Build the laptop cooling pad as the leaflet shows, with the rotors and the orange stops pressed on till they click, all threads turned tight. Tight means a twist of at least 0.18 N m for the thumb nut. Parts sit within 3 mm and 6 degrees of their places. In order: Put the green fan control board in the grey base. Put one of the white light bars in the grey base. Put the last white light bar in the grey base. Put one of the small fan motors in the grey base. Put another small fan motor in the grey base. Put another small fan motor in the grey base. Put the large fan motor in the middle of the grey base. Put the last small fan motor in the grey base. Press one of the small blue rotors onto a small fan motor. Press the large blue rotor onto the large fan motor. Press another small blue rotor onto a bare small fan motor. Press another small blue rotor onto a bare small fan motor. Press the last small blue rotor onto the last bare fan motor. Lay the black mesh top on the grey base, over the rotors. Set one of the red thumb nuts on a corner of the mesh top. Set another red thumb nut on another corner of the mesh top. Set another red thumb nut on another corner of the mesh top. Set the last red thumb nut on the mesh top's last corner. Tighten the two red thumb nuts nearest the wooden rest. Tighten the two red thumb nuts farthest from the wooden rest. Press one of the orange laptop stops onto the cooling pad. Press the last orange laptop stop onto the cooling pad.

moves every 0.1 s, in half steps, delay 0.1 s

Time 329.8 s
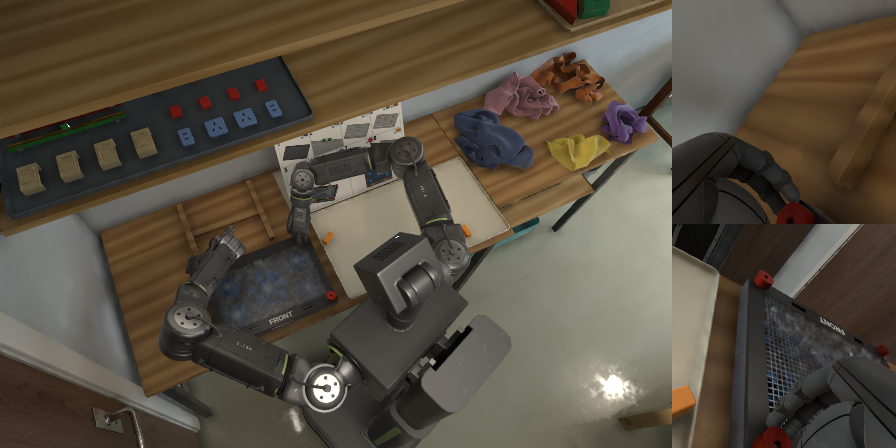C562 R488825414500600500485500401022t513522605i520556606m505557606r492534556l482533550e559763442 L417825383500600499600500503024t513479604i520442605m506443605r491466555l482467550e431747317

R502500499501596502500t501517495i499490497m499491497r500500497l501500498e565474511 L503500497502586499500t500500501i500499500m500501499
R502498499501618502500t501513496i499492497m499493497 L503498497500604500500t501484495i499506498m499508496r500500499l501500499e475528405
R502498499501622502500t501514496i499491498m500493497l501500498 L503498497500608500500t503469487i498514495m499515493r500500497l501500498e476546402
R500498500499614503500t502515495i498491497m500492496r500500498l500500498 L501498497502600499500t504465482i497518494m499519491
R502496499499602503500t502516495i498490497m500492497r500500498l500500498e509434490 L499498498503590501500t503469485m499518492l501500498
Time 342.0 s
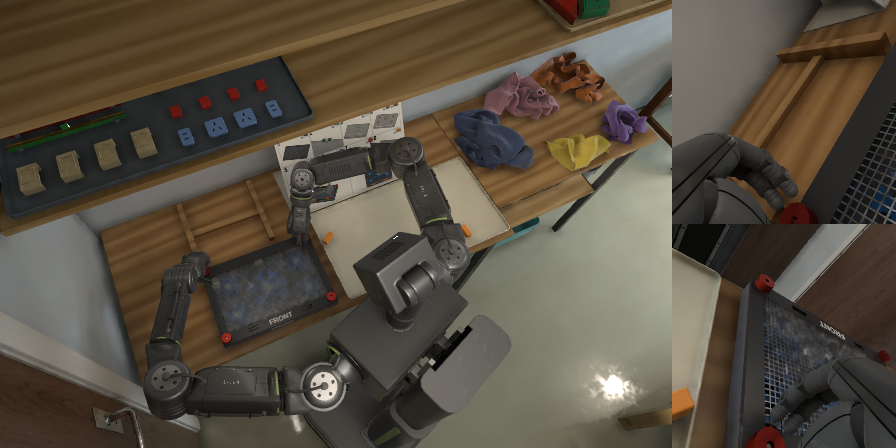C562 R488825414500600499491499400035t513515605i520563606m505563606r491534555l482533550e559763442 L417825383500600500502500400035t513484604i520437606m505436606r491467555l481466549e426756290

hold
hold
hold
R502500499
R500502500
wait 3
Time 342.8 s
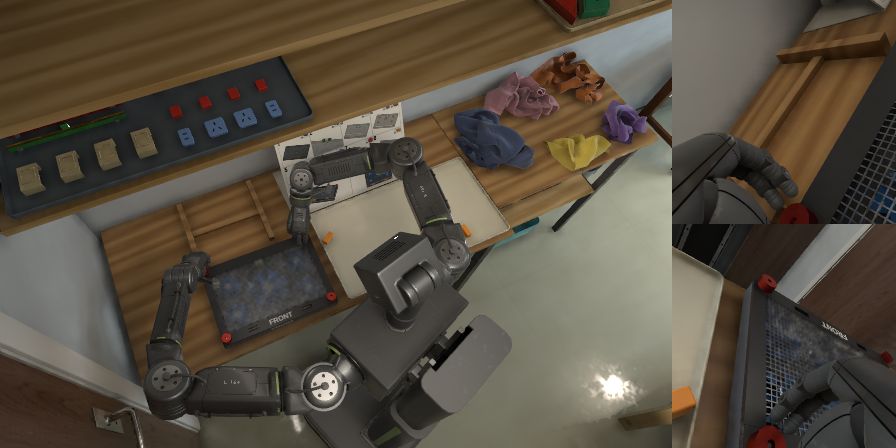C562 R488825414500600500491500400035t513515605i520563606m505563606r491534555l482533550e558763442 L417824383500600500502500400035t513484604i520437606m505436606r491467555l481466549e426756290

R506502498t500503500i500496500m500496500 L502502499501504502500t500498500i499504499m500504499l501501501
R509504497503504501500t500505500i500494500m500494500 L502506499501508502500t500496500i499506499m500506499
R508504497503514501500t500505500i500493500m500494500e512494504 L504506499500516500500t500496500i500505500
R504502499500530500500t500505500i500495500m500495500e522492507 L503504497500528500500t500496500i500503500m500505500
R503500501500558500500t500505500 L503502497498548501500t500496500i500503500m500504500
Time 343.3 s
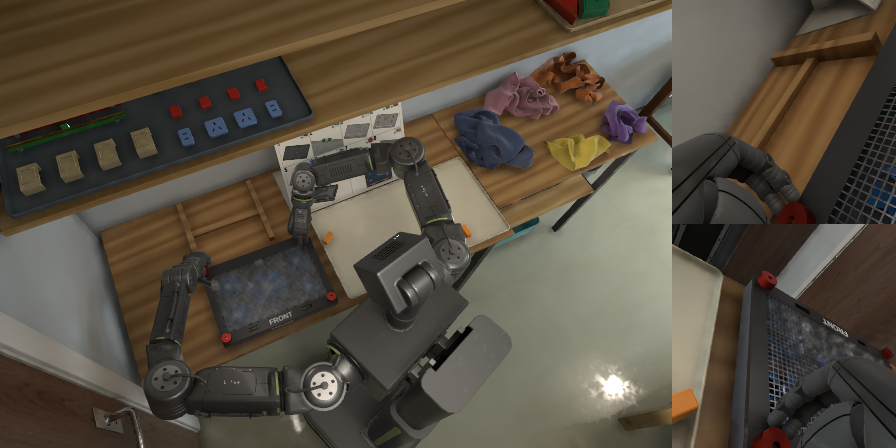C562 R488826414500600501487501401024t513520605i520557606m505557606r491534555l482533550e560763442 L417825383500600500496500400026t513480604i520442605m505442605r491467555l482467550e426757290

R502498499500586500500t500504499i500496499m500496498e561480511 L501500497500568500500i500503500
R502498499500604500500t501511497i499493498m500493497r500500498l500500498 L504498499500580500500t500497499i500502500m500502499
R502498499501610502500t502513496i499492497m500493497l501500498e556452504 L504498499502584499500t501485495i499508498m500507497r500499498l500500499e501536551
R502496499499606503500t502511497r500500497 L504498499502582499500t503473489i498514495m500513494r500500497l500500498
R504496499499598503500t502512497i499491498m499493498l501501498 L504498499502576499500t504469485i498517493m500517492l501500498
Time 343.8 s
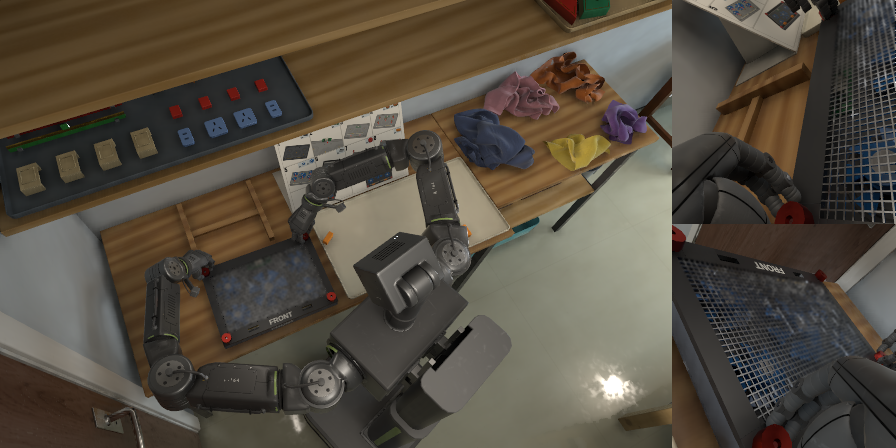C562 R488826414501600502429502430018t513524604i520555605m506554605r491534554l482533548e570757443 L417826383500600500448500415019t513475603i520444605m505444605r491466554l482467549e426764295

R503496497499590503500t502513496m499492497r500500498e503438490 L504498499500570500500r500500498l501499498
R504496494498586501500r500500498l500500498e510484499 L504496499501568502500t504469485i497516494m500517492r500500498l501499498
R504496494499586503500t501510497i499493498m500495498r500500498l500500498 L504496499501566502500t503473488i497514496m499516493r500500498l500500498
R501496497499566503500t502507498i499495498m500497499r500500498 L504496499501550502500t503476491i497512497m499514495r500500498l500500498
R500496500499540504500t503505499i499496499m500498500r500501498l500501498 Lt502481493i498511497m500512496r500500498l500500498
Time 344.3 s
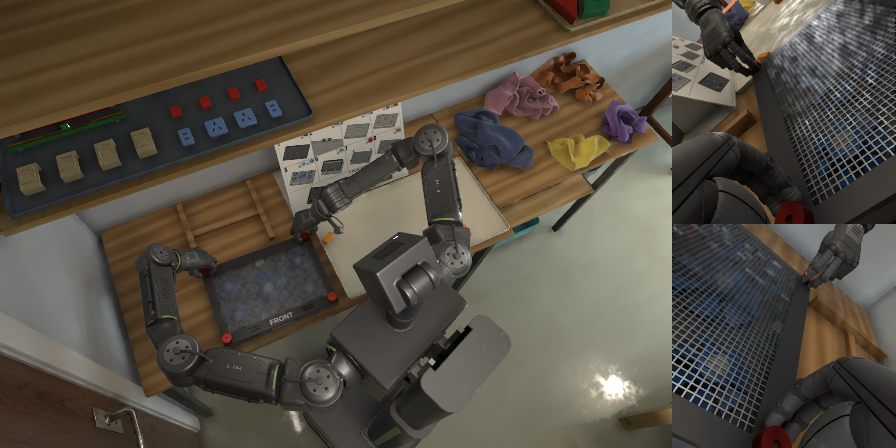C562 R489826414502600500401502487018t512523604i521554606m505554605r492533550l482533545e574749443 L417826383500600501413501451017t514474603i520445605m504445605r492466551l482466546e427768307

Rt503504499i499497499l500501499 Lt500485495i499507498m501508497r500499498
Rt502507499i499496499 L501498497498502501500t499490498i499505499m501505498r500499498l500499498
Rt502506499i499497499r500501500 Lt499494498i499503499m501504498
Rm500499499 Lt499498499i499501499m501502499r500499499
Rt501505499l500500501 Lr500499500l500500501
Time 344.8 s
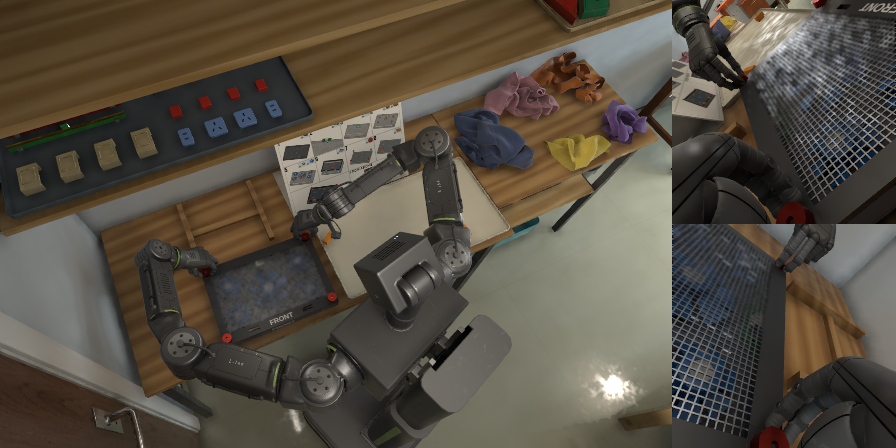C562 R489826414500600500400500499019t513521604i520554605m505553606r492535549l482534544e575752443 L418826383500600500409501458019t514476604i520445605m505445605r492466548l482465543e428769311

Rt501504499m500500499r500500501 Lt499495499r500499501
Rt501506499r500500502l500499502 Lt500490498i499505499m500506498
R499496498t502508498m500499500r500500501l500500501 Lt501482495i499509498m500509497
Rt502512498i499495499m500497500r500500499l500500499 Lt502477492i498512497m500512495r500500499
Rt502513497i499494498m500496499r500500498 Lt501480493i498511497m500511495l500500499
Rt502511497m500497499 Lt500486496i499507498m500508497r500499498
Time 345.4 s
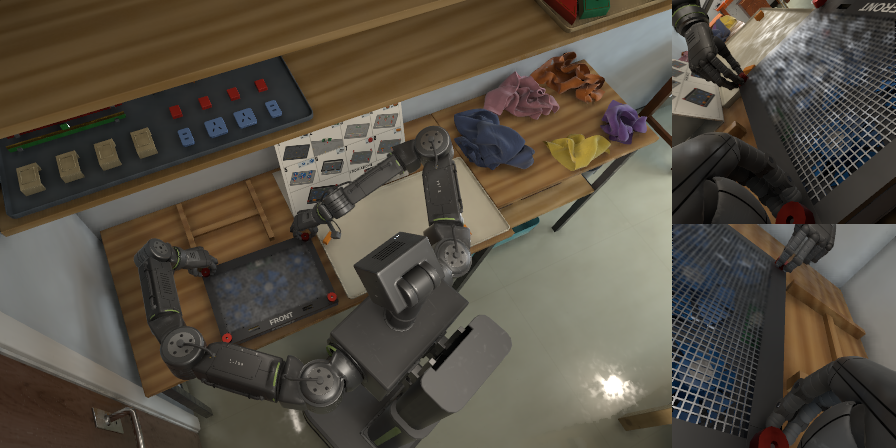C562 R488826414500600500400500499019t513522604i520554605m505553605r492535550l482534546e575752443 L417826383500600500409500458018t513475604i520445605m505445605r492465549l482465544e428769311

Rt502508498i499496499m500499499r500501498l500501498 Lt500489496i499506498m500507497
Rt502506499i500497500m501500500l500501499 Lt500491497i499504499m500505498
R501496497t502505499r500500501l501500500 Lt500493498
Rt501503499i500498499r500500501 Lt500495499i499502500m500503499
R501496497500502500500t500501500i499499500m499500500l500500501 L502498499500498500500t500498500i500501500m500501500
R501496497500506500500t499500500i499501500r500500499l499500500 L501496497500494500500t500501500i501500500m500499500
R501494497500516500500t500499500i500501500m499501500 L501494497500484500500i500499500m500499500
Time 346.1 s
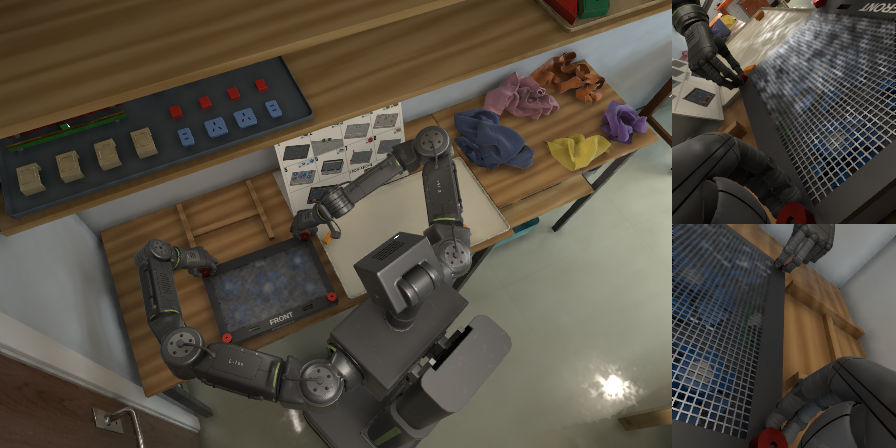C562 R488825414500600500400500499021t512520605i520554606m505554605r492535549l482535544e575752443 L418826383500600500409500458020t513477604i521444606m505444605r492464547l481465543e428769311

R501494497500524500500t500499500i500502500m500502500 L501494497501468502500t500501500i500498500m500498500
R501494497500524500500t501498500i500503500m500503500 L502494499501434502500t500502500i500497500m500498500e488484441
R501496497500520500500t501495500i500507500m500508500r500500501l501500501 L501496497501402502500t500506500i500494500m500494500r500500501l500500501
R502498499500514500500i500507500l501499503 L501498497502382499500r500501504
R502498499500512500500t500498500r500499505l500500503 L501496497502376499500i499497500m501496500r500503504l501501504e498454420
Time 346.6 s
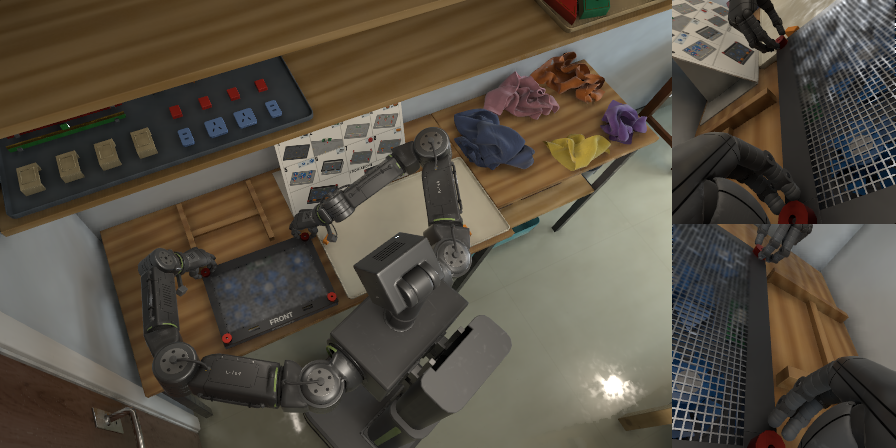C562 R488824414500600500401500514030t513517605i520560606m505559605r492535548l481534544e575754443 L417825383499600499435498424030t513481604i521439606m505439605r492464548l481465544e426766302

R502500499502510499500m501502500r500500504l500500503 L504496499504382499500t500502500i499499500r500501504l501501503
R502500499502510499500r500499502 L504496501504390499500r500499503
R502500499500510500500r500499503l501499503 L506498500504394499500r500500503l500500501e503462484
R501498497501510502500r500500502l500500501 L506498500502396499500l500500501e501492491
R501498497500510500500r500500502l500500501 L504496501503392501500l500500501
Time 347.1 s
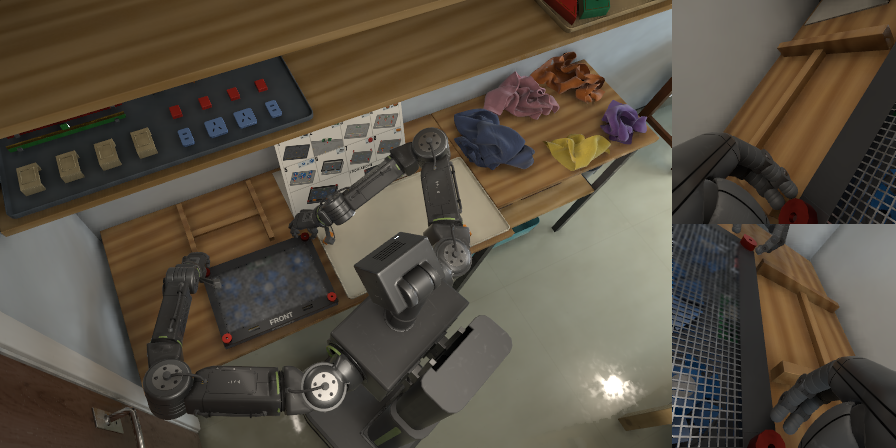C562 R488825414501600500402501522035t513515605i520563606m506563606r492534554l482533549e574754443 L417825383500600498513498401035t513484604i520437606m506437606r492465554l482466547e426756290

R501498497500510500500r500500501l500500501 L501496502503384503500r500500501l500500501
R502500499500512500500l501499501 L499494503503376503500r500500501l500500501e499508551
R502500499500512500500 L501496502501372504500l500500501e502496580
R503500501500512500500 L501496504501372502500l500500501e510474602
R502498499500512500500 L503498501499372503500l501501501e523450626
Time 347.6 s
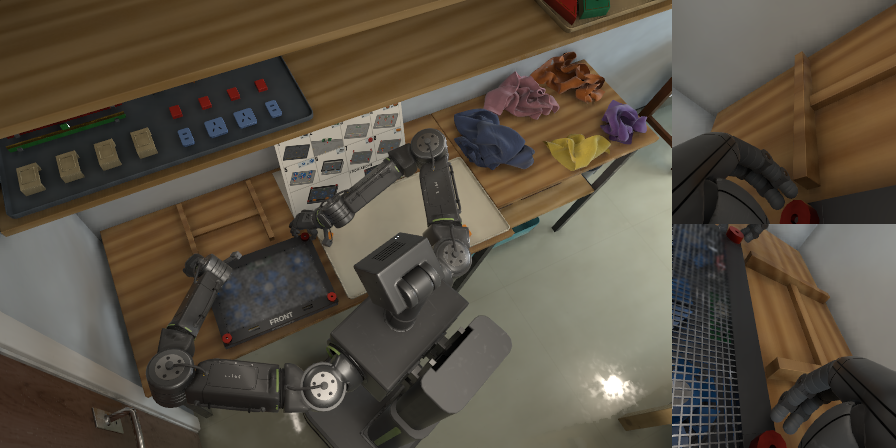C562 R488825414501600500404501530035t513515605i520563606m506563606r492534555l482533550e573755443 L418825383501600500584499446035t513484604i520437606m506437606r492466555l482466549e426757296

R502498499500512500500 L502496499499384503500e533438624
L501494497498420505500
L501496497497458503500
hold
hold
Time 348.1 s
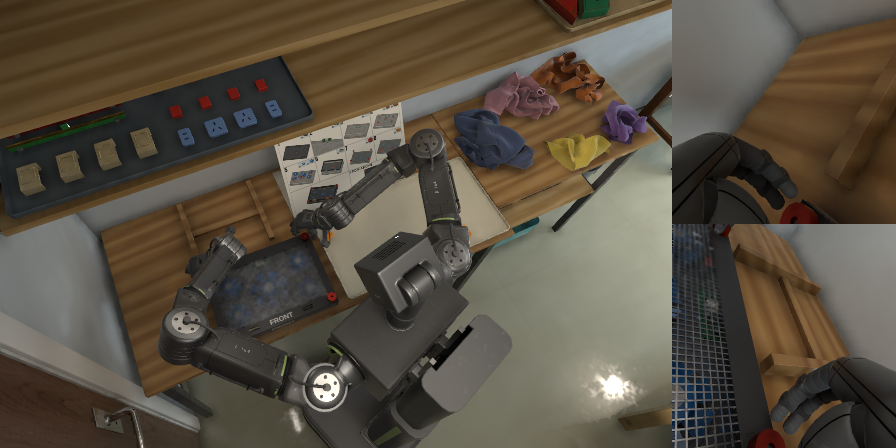C562 R488825414501600500406501535035t513515605i520563606m506563606r492534555l482533550e572756443 L418825383500600500600500505035t513484604i520437606m506437606r492466555l483467550e430748315

L501498497
hold
hold
hold
L499498498
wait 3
R501504497501502502500t500505500i500494500m500496500 L503502501500502500500t500497500i500505500m500504500e504492505
R501508497501506502500t500506500i500493500m500494500 L503506501503506501500t500496500i500506500m500506500e505490509
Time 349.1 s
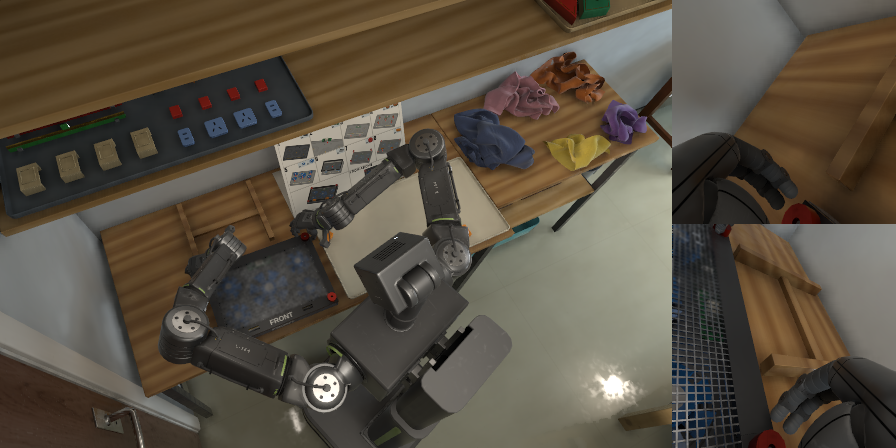C562 R488824414501600500406501535035t513516605i520563606m506563606r492534555l482533550e572756443 L417825383500600499600500506034t513484604i520437606m506437606r492466555l483467550e431748316

R501508497501514502500t500506500i500493500 L503504501503514501500t500496500i500506500
R501504497501526502500t500505500m500495500 L502502499500530500500t500496501i500504500m500505500
R499500498500538500500t501510497i500494498m500495498l500500499 L501500497500564500500t500497500
R499498498500548500500t502520493i499489496m499491496r500500498l500500498e460506495 L501500497500600500500m500501500e477516417
R499500498500552500500t502520493e451496492 L501500497502624499500t500493498i500505498m500504498e474536388
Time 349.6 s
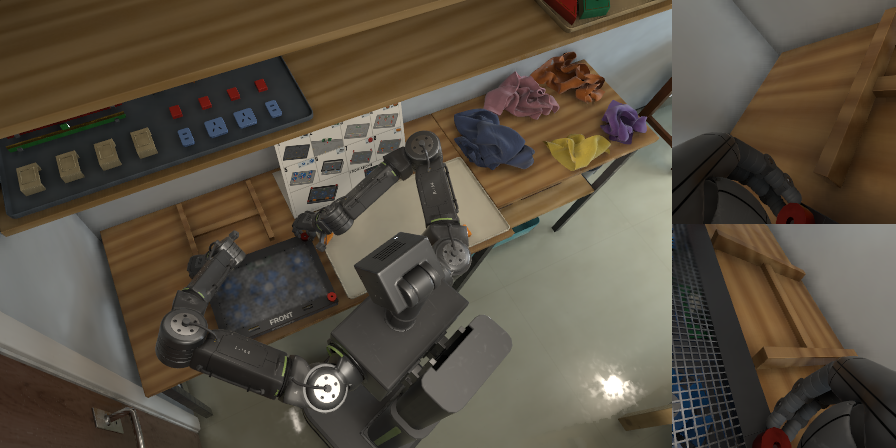C562 R488826414500600500414500550020t512523604i520554605m506555605r492534555l482533550e569758443 L418826384500600500598500482022t513479605i520444606m505444606r492466555l483467550e430746314

R499498498502554499500m499491497r500500497l501500498e441480489 L501498496502634499500t501485496i499509498m499507497r500500497l500500498e479542386
R499498498502554499500t503520493i498491497l501500498e436466482 L501498496502634499500t501481493i498511496m499511495e486534405
R500498500502552499500t504518494i498492498m500492497r500500498e433456479 L501498496502630499500t501480493i498511497m500511496e495520432
R500498500502550499500t504516495i499493498r500500498l500500498e434456474 L499498496502622499500t500482494m500512496r500500498l501500498
R502498499500546500500t503515496m500493497r500500498l500500498e443460476 L499496498504612501500r500500498e499528479
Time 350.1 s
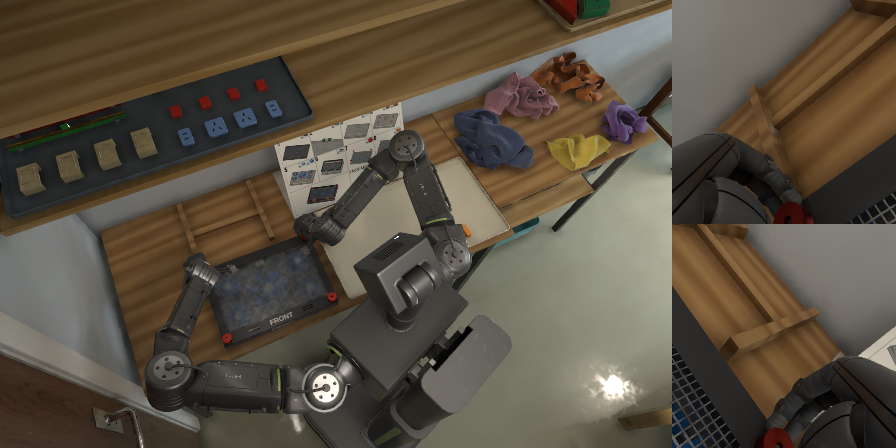C562 R488826414500600500439500579018t512524604i520553605m505555605r492534551l483533547e558754441 L418826383501600498542498409017t515475604i520446605m505445605r492466552l482467548e426752294

R502498499500544500500t502513496i499494498m500494498r499500498e443456469 L497496499504606501500t499486496i499510497m500510497r500500498l501500498
R502498499500546500500t502511497i499495499m500495498r499500498l500500498e441450464 L497496499504612499500t498489497i499508498m500508498r500500498l500500498
R500498500502550499500t502509498i499496499m501496499r500501498e436446457 L500496500504622499500t497494498i499505498m500505498r499500498
R500498500502552499500t502510498i499494499m501495499l500501499e437448452 L500496500503632497500t496496499i499504499m500504499r499500498
R500498500500550500500m500495498r500501499e444460454 L502496499505628496500t495498499i499504499m500503499r500499499l500499499
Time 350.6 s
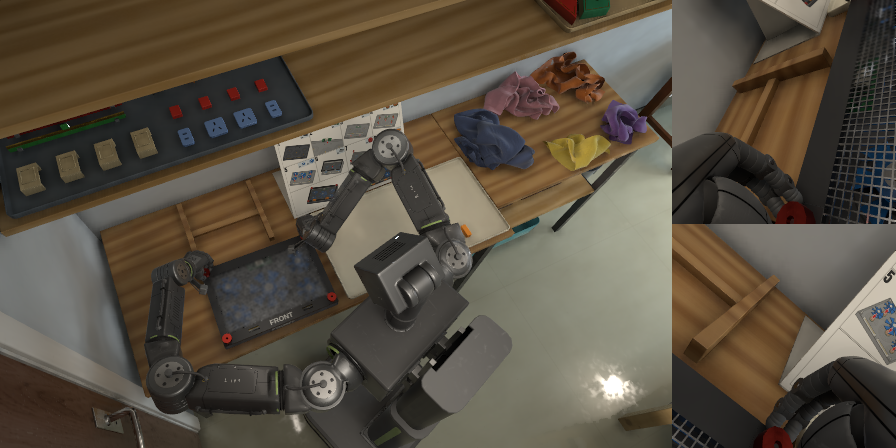C562 R488826414500600500470500595019t513524604i520554605m505556605r492534548l482533544e546744435 L418826383499600498460498408018t515476604i520446605m505445606r492466549l483467545e426761293

R502498499500536500500r500501499 L503496501505594496500t496499499i500503499l500499500
Rt502507498i499496498m500496498l500501499 L504496501503550497500m500503499r500499501l500499501
R502498499499508498500t502506499i499498499m500497499r499501500l500501500 Lr500500502
R501498497t502504499m500498499 Lt498492498i499505499m500504498
Rt502507498i499496499m500496499r500500501l500500501 Lt499488497i499507498m500506497r500499499
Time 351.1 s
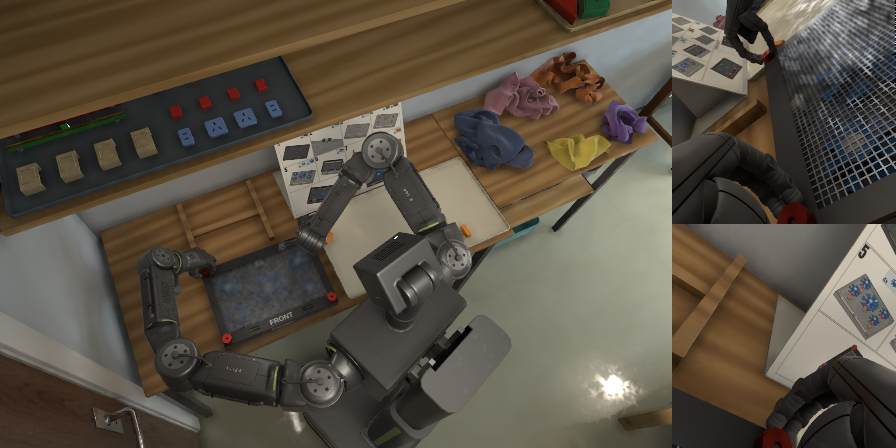C562 R488826414500600500489500599019t512523604i520554605m505556605r492535548l482535543e539738429 L418826383500600500421500439020t513478604i521446605m505445606r492465550l482466545e427767305

Rt502511497i499494498m500494498 L502498499t500486497l500499499
R502498499500498500500t501505499i500497499m500497499e496494495 Lt500494499i499503499m500503499r500500499l500500499
R502498499500496500500t500499500i500501500m499500500r500500499e495486491 L502496499500498500500t500501500i500499500m500500501r500501501l500501500
R502496499500490500500t500498500m500501500l500500499e498476488 L502494499500490500500t500502500i500499500m500499500l500501501
R502494499500480500500t500498500i500502500m500502500e501466485 L502494499500480500500t500502500i500498500m500498500
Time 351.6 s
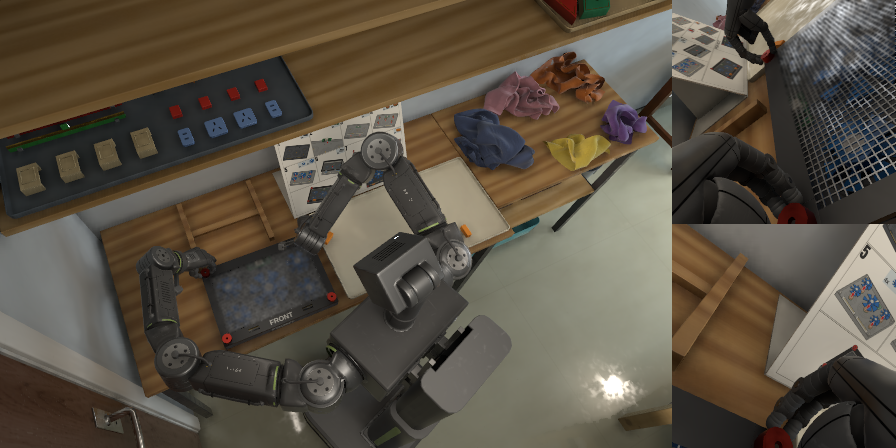C562 R488826414500600500488500599021t512522604i520555605m505557605r492535548l482535544e538737428 L418826383500600500421500438021t513479604i521446605m505445606r492465550l482466545e427767305

R504494499500468500500t500498500i500502500m500502500e509466488 L502494499500454500500t500502500i500498500m500497500
R504494499500456500500t500497500i500503500m500503500 L502494499498418501500t500503500i500497500m500497500
R504496499501450502500t500494500i500506500m500505500r500500501l501499502 L502496499498390501500t500505500i500493500m500493500r500500502l500500501
R504498499501450502500i500506500r500499505l501499504 L504496499501380502500t500503500r500501502l500500502e500446439
R502498499500452500500t501497500l501499504e538502525 L504496499503382501500t500502500i499496500r500501503l500500502
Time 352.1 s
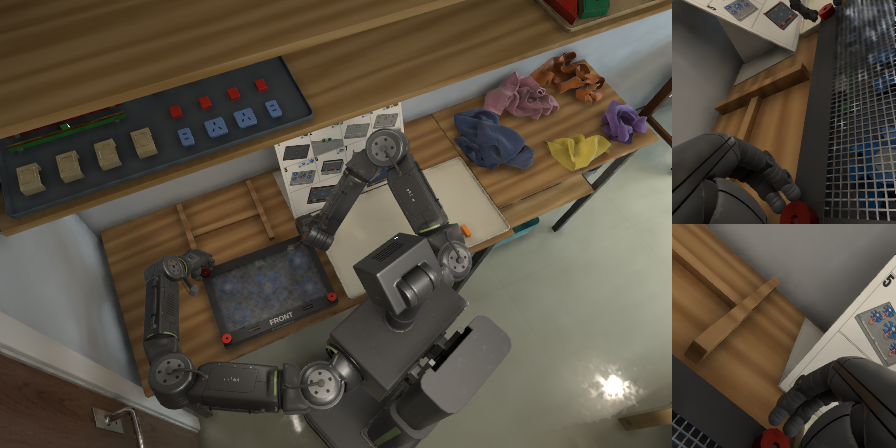C562 R488825414500600500462500592031t512517604i520560605m505562605r492535548l482534544e541732427 L417825383500600498461498408031t513483604i521440605m505439606r492466551l482467546e426764296

R503500501500454500500l500500502e543518532 L506496500504390501500l500500502e504446482
R503500501500456500500r500500502l500500501e550532540 L508498499504398499500r500500503l501501503e500482489
R503500501500456500500r500500502l500500501e557540542 L506498500504394499500e496510501
R502498499498452501500e563544541 L503496501503382501500
R502498499498448501500r500500502l500500501e570550541 L499496503503370503500
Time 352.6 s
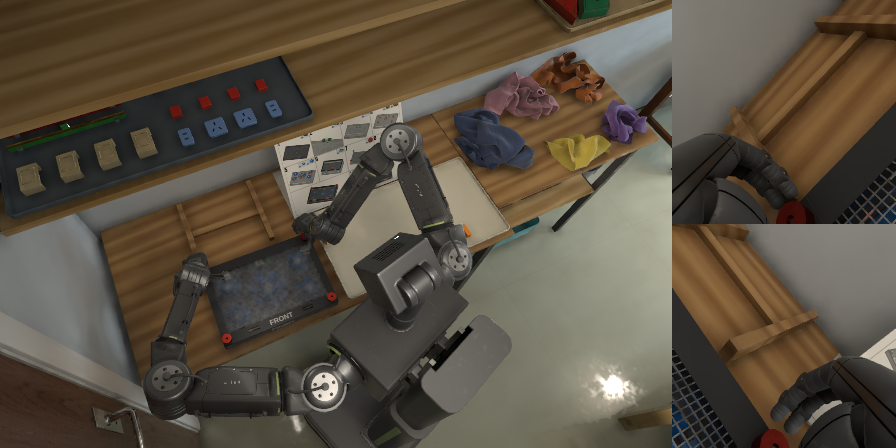C562 R488825414501600501433500574035t513516604i520563605m505563605r492534553l482533548e550735433 L418825383501600498539498408035t513484604i520437605m505436606r492467555l482468550e426756290

R502498499499446503500l500500501e571552539 L499496504501364504500e504502579
R503500501501446502500l500500501e571552533 L501496504501362504500e507486606
R503500501501444502500l500500501e566550526 L503498501499362503500e521458628
R503500501501452502500e555540519 L502496499499382503500e530446621
R503498501499470503500 L501494497497424503500
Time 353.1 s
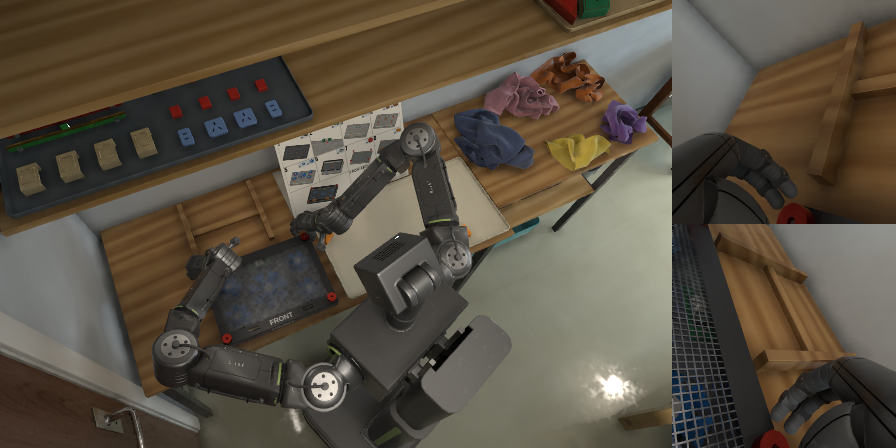C562 R488825414500600501409500542035t513516604i520563605m505563605r492534555l482533549e564745441 L418825383502600501598499481035t513484604i520437605m505436606r492466555l482468550e427754306

Rl500499501 L501496497497464503500
hold
hold
hold
L501498497500500500500
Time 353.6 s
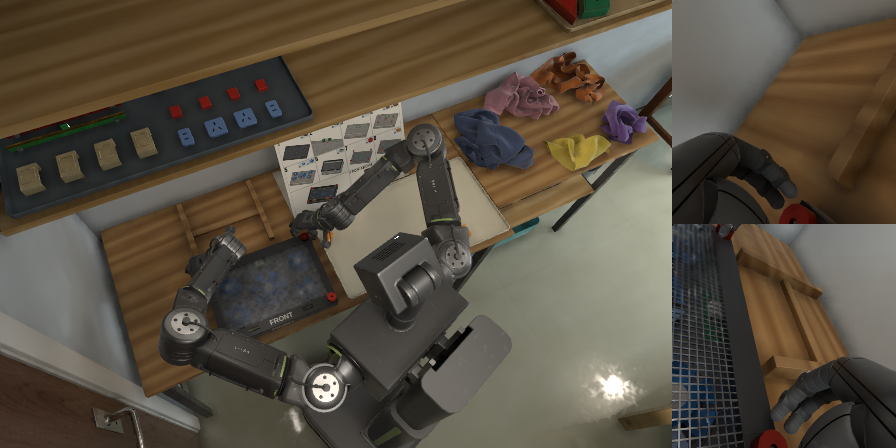C562 R488825414499600500406499534035t513516604i520563605m505563605r492534555l482532550e569748442 L418825383500600500600500505035t513484604i520437605m505436606r492466555l482468550e430749316

hold
hold
R502500499
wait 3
R502502495501502497500t500502500i500498500m500498500 L502502499500502500500t500498500i500502500m500503499e503498508
R502504495501506497500t500504500i500495500m500495500 L503506501500504500500t500496500i500505500m500506499e505490509
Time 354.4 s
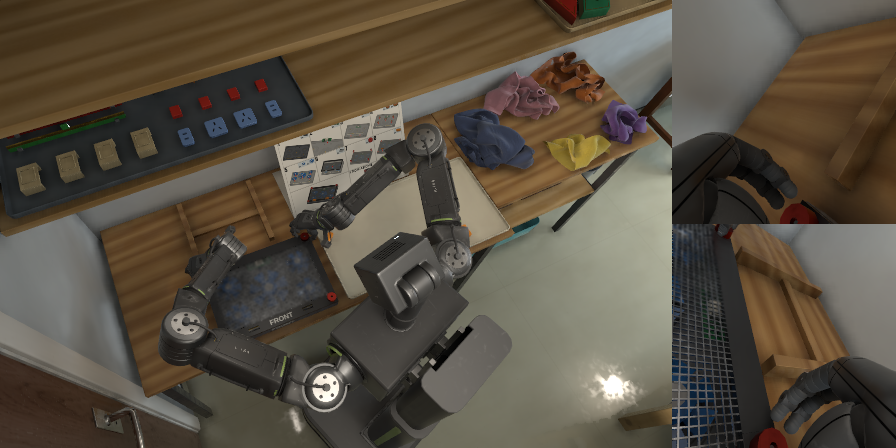C562 R488825414499600500406499534035t513516604i520563605m505563605r492534555l482532550e569748442 L418825383500600500600500505035t513484604i520437605m505436606r492466555l482468550e430749316

R501504496499514498500t500504500 L502504499500514500500t500496500e505480502
R499502498500524500500t500504500i500495500m500495500 L501502497500530500500t500496500i500505500m500504500
R499500498500534500500t500503500i500495500m500495500 L501498497500562500500t500497500i500504500m500504500
R499500498500538500500t500503500 L501500497500592500500t500497500e479514421
R499498498500542500500t499500500i500499500m500499500 L501498497500616500500m500501500e474534397
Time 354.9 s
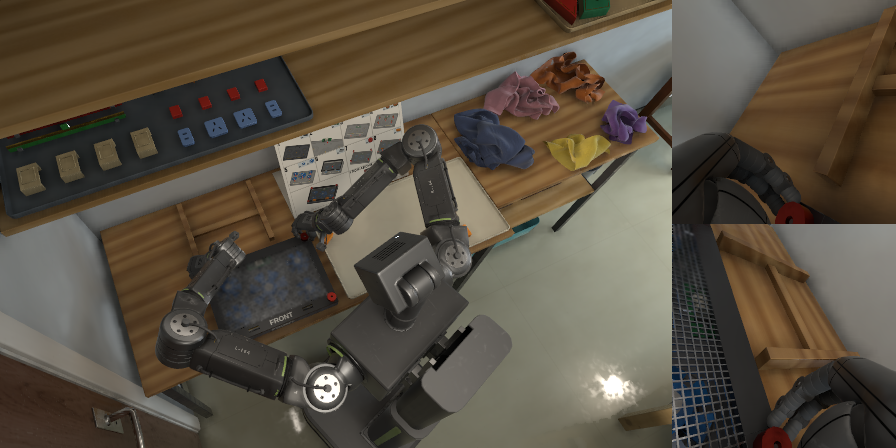C562 R488826414501600500412500548022t513521604i520556605m505556605r492534555l482532550e566749442 L418826383500600500598500482022t513479604i520444605m505443605r492466555l482468550e430747314

R501498497500542500500t501510498i499496499m500495498r500500499l501501499 L501498497502624499500t501485496i499508498m500506498r500500498l500499499
R501498497502542499500t502523492i498489496m500489495r500500498l501500498 L501498497502628499500t503472488i498515494m499513494l500500498e487534409
R502500499502542499500t504530487i498485494m499484492l501500498 L501498497502626499500t503468485i498517493m499515493r500500497
R502498499500538500500t503525489i499488495m499485493r500500498l501500498e462496488 L501498497502620499500t503473488i498515494m500513494l501500498
R502498499500536500500t503524491i499489496m500485494r500500498l501500498e461484486 L499496498504608501500i498517494m500515494r500500498l501500498
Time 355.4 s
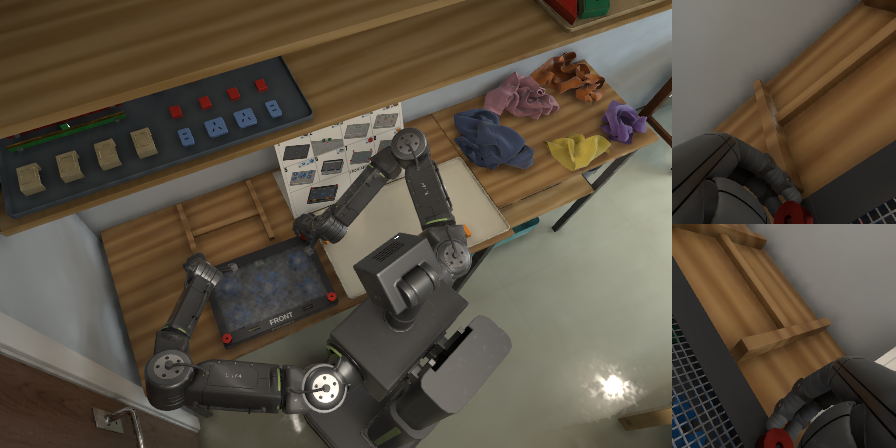C562 R488826413501600500431501572016t513525604i520552604m504555605r492534553l483533548e559751441 L418826383501600498546498411017t513475603i520445605m504445604r492466553l482467548e426752294

R503498501500534500500t501520493i498491497m501487495r500500498l500500498e460476482 L500496500504602501500t502478491i497515495m500514495r500500498
R502498499500534500500t501517494i498493498m500489496r500500498l500500498e457472479 L501496502504604499500t501481493i497512496m500511496r500500498l500500498
R502498499500536500500t501513496i499495499m499492497r500500498l500500498e456472477 L501496502504610499500t500485495i498509497m501508497r500500498l500500498
R502498499502538499500t500509498i499496499m499493498r500500498e453470474 L501496502503618497500t498489497i499508498m501506498r499500498
R502500499502540499500t500506499i499497500m500494499r500500498l500501498e452472472 L503496501503622497500t497492498i499506499m501504499r499499498l500499498
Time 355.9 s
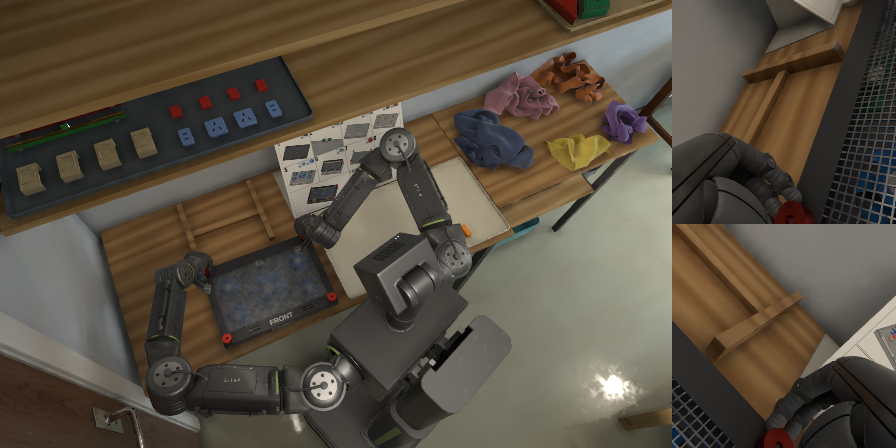C562 R488826414500600500452501588017t513524604i520553605m505556605r492534550l483533545e551747437 L417826383499600498470498405018t515475604i521445605m504445605r492467550l483467545e426758293

R502498499500542500500t500504499i499498499m500495498e453470470 L503496501503626497500t497493498
R504500499500538500500i500498500m500495498r499501499e460472471 L504496501503618497500t497494499i498505499m501503499r500499499
R504500499500526500500t500503500i500499500m500496499l500501500 L504496501501582497500t497495499r500499499l500499499
Rt500505499i499498500m500494498l500501501 L504496501499544498500i498506498
Rt500507498i499497499m500493497r500501500l500501500 Lt498494498r500499499
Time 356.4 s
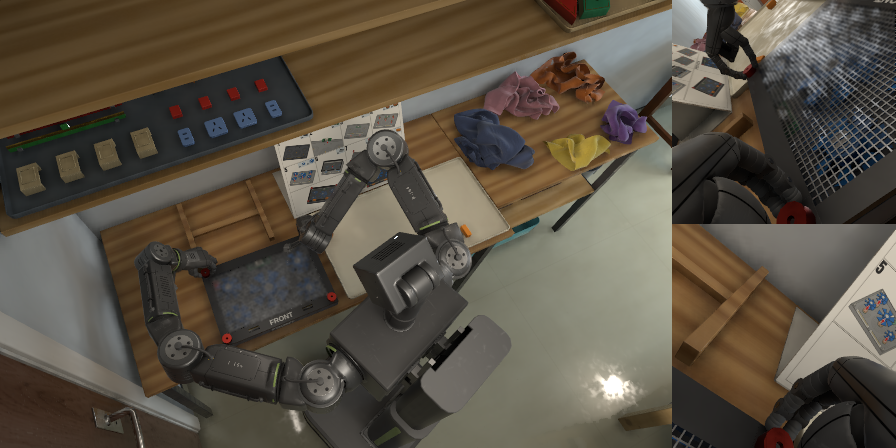C562 R488826414500600500476500597019t512523604i520553605m505556606r491534548l482534544e542741432 L417826383500600501411501454019t513477604i520445606m505445605r492465548l482466543e427767309

Rt500506498m500494498r500501499 L504496499500504500500r500499500
Rt500504499i500497499m500495498 Lt499493498
Rt500506499m500493498 Lt500489497i499507498m500504498
Rt500509498i499495499m500492497 Lt500491498
R502498499t500504499i499498499m500496499e497496497 Lt500496499i500503499m500502499
R502498499500496500500t500499500i499500500m499500500e495488493 L504496499500496500500t500501500i500499500m500499500
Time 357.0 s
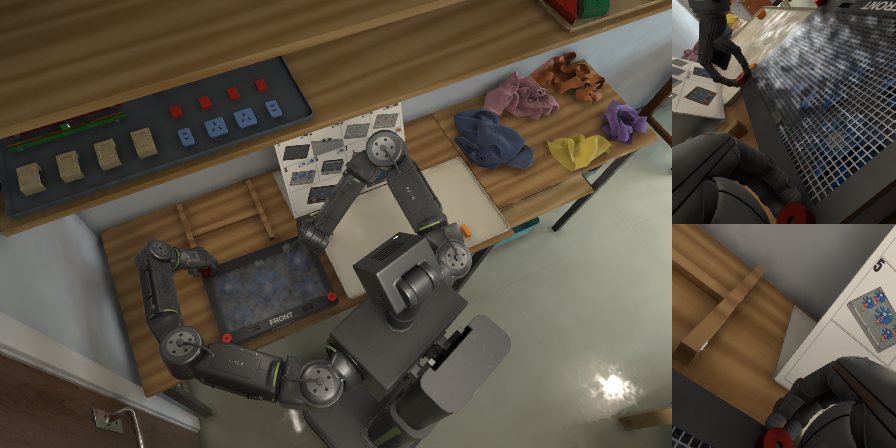C562 R488826414500600500477500597018t513524604i520553605m506556605r491535548l482535544e542740432 L417826383501600500410501457019t513477604i520445605m505445605r492464548l482465543e428767311

R502496499500490500500i500501500m500501500e499476492 L504494499500488500500t500501500
R504494499500478500500t500498500i500502500m500502500e506474494 L502492499500478500500t500502500i500498500m500498500
R504492499500470500500t500498500i500503500m500502500 L502492499498452501500t500502500i500497500m500497500
R504494499500464500500t500497500i500504500m500504500 L502496499499418503500t500503500i500496500m500496500
R502496499500462500500t500495500i500507500m500505500r500499503l500499502 L502498499501390502500t500505500i500494500m500494500r500502502l500501502e488472411
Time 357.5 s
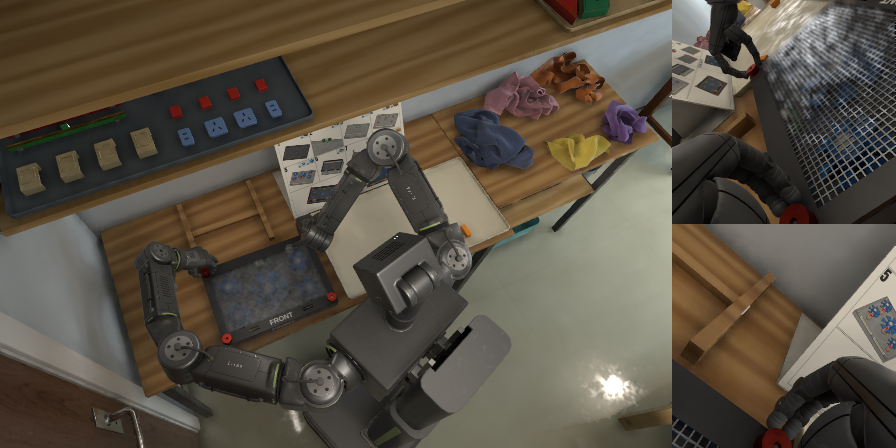C562 R488825414501600500467500594023t513521604i520556605m505558606r491535548l482535544e543736430 L417825383500600500416500446024t513480604i520443605m505443605r492464548l482465543e427766308

R502498499500462500500t500495500 L504498499503376501500t500504500r500503503l500501504
R502500499500464500500l501498503e531508517 L504496499504378499500r500501505l500502504e497440437
R502500499500468500500r500498503l501498503 L504496501504388499500r500500504l500500502
R502500499498470501500 L504496501504398499500l500500501e507432489
R503498501498470501500r500499502e529508515 L506496500502404499500r500500502l501500501e505462496
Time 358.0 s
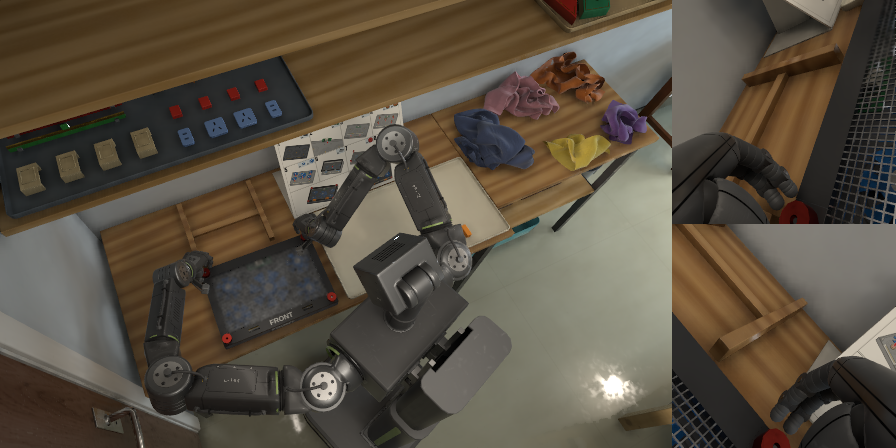C562 R488825413501600500443500582034t512516604i520563605m505563606r492534551l482533547e548736433 L417825383499600499484498401035t513484604i520437605m505437605r492466552l482467547e426757292

R503498501499470503500r500500502l500500501e534516520 L506498500502404499500r500500502l500500501
R502498499501470502500l500500501e538526523 L504496501503398501500l500500501
R502500499501466502500e540532524 L501496502503386501500l500500501
R502500499500464500500r500501501l500501501e545534525 L501496502503376503500l500500501
R503500501500462500500e547536524 L501496502501372504500
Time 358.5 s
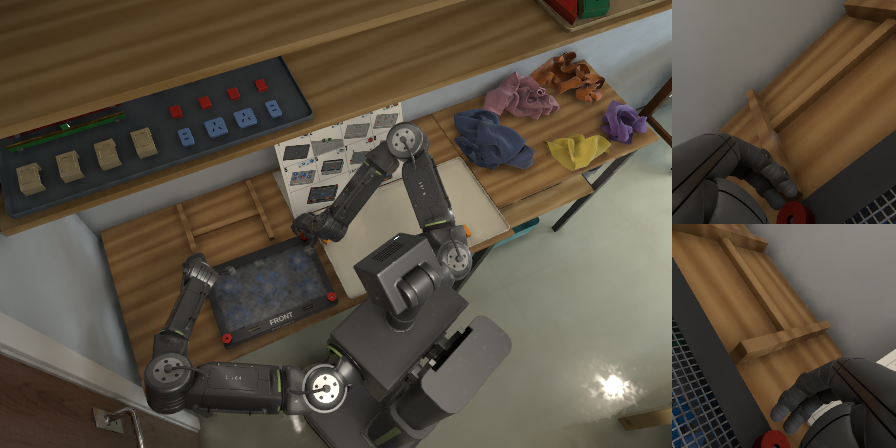C562 R488825413501600500426500567035t512516604i520563605m505563606r492533554l482532549e556739437 L418825383501600499554498416035t513484604i520437605m505437605r492466555l482467548e426752293

R503498501500462500500r500501501e546536522 L503498501501370502500l500500501e513494599
R503498501500462500500 L503498501499370503500l501500501e527462620
R502498499501468502500 L502498499499386503500e538448620
R502498499499478503500e521510505 L502496499497424503500
hold
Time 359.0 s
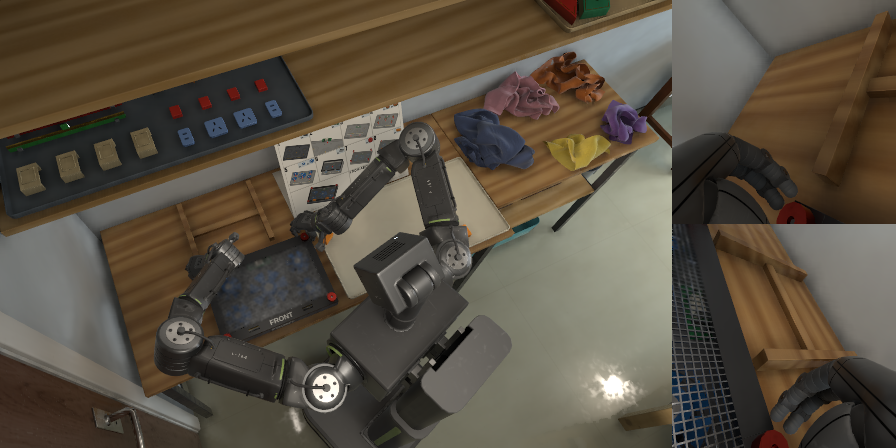C562 R488825414501600501410501545035t512516604i520563605m505563606r492534555l482533550e564745441 L418825383501600501600499492035t513484604i520437605m505437605r492466555l482467550e430748313

hold
R501500497500500500500
hold
hold
hold
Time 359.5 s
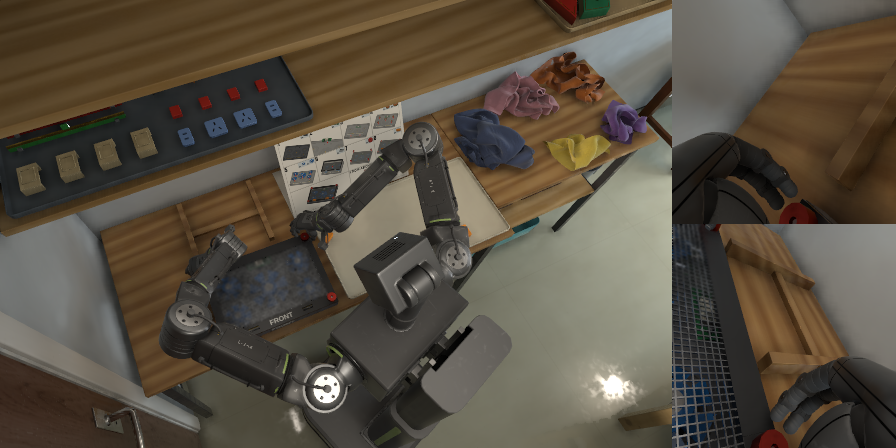C562 R488825414500600500409500540035t512516604i520563605m505563606r492534555l482533550e566746441 L418825383500600500600500509035t513484604i520437605m505437605r492466555l482467550e432745318

R501502497500502500500t500504500i500496500m500495499 L502500499t500496500i500504500m500504500
R501504497500506500500i500495500m500494499 L500504500500504500500i500505500e504494505
R499504498500516500500t500504500i500495500m500494500 L499504498500514500500t500496500i500505500m500504500e501492497
R500502500500526500500t500504500i500495500m500495500 L501502497500530500500t500496500i500505500m500504500
R500500500500534500500m500497500 L501500496502562499500i500504500m500504500
R501500497500536500500t500503500 L503500497502596499500t500496500e472526412
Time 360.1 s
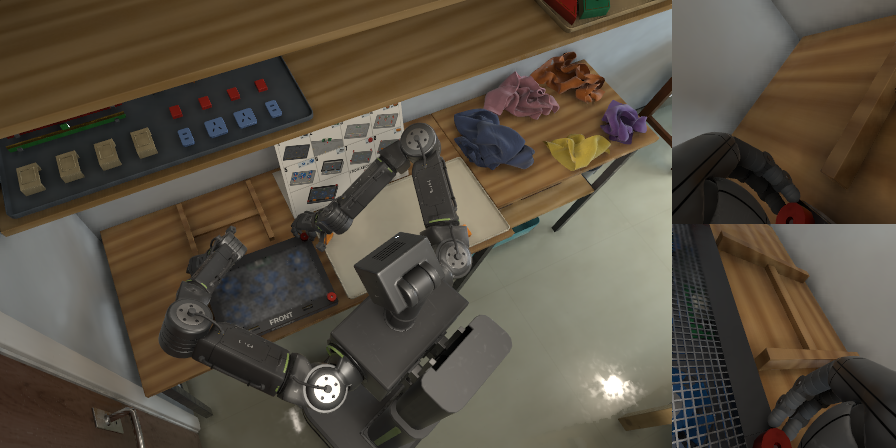C562 R488826414500600500412500547024t513520604i520557605m505556605r492534555l482533550e564747441 L418826383500600500600500501025t513480604i520443605m505442605r492466555l482467550e432744318

R501500497500538500500t501507498i499497499m500496498 L501498497502618499500t500496499i500502499e467546389
R499498498500538500500t502522493i498490497m499489496r500500498l500500498 L501498497502626499500t502482494i499509497m500508497r500500498l500500499e472556385
R500498500500538500500t505533485i498484494m499482492l501500498 L501498496502630499500t503470487i498516494m499515493l500500498
R502498499502538499500t504531486m499483492r500500497 L501498497502630499500t503469486i497517494m499515493r500500497e492532422
R502498499502536499500t504529487i498487495l501500498e464494489 L501496497503622501500i497517494m500516493l500500498
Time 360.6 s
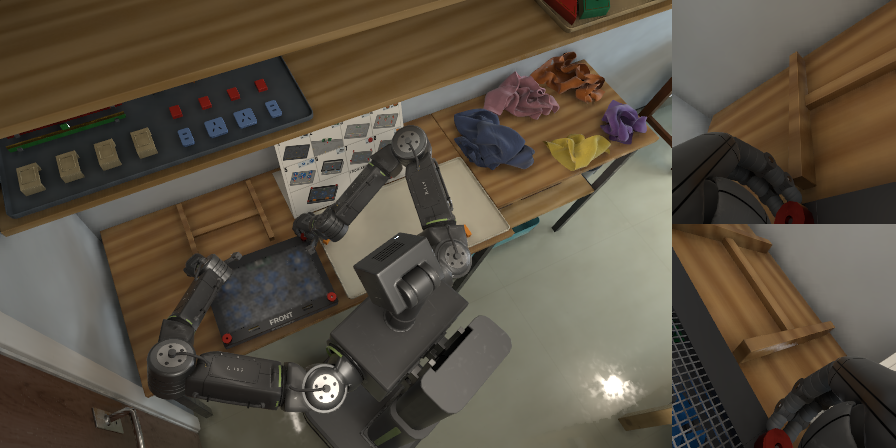C562 R488826414500600499428501570017t512524604i519552605m505555605r492534554l482533548e559748440 L418826383501600499571498429017t513475603i521446605m505445605r492466554l482467549e427751298

R502498499500534500500t503524491i498490497m500487495r500500498e461482484 L499496498504612501500t502474488i497515495m501515493r500500498l501500498e500524475
R500498500500532500500t502519494i498492498m501489496r500500498l500500498e459472478 L497496499504606501500t502477491i498513496m501513495r500500498
R502498499500532500500t502514496i499494498m502492497r500500498l500500498e458474477 L500496500504608499500t501482494i498510497m500510496r500500498l500500498
R502498499502534499500t501508498i499496499m502494498r500500498e460472478 L500496500504612499500t500488496i498508498m500507497r500500498
R502500499500534500500t501506499i499498500m501495499r500500498l500501498e456472471 L501496502504620499500t498493498i498505499m500505499r500500498l500500498
